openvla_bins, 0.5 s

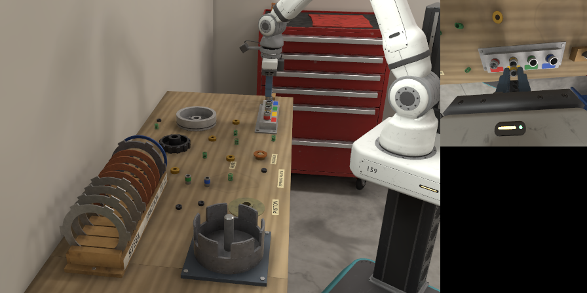R 161 -182 1640, -1 90 44, 13 -44 89, 15. Base. Camera 666, 0 -90 -44

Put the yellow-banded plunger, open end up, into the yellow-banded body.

128 146 136 128 128 128 0 128 128 128
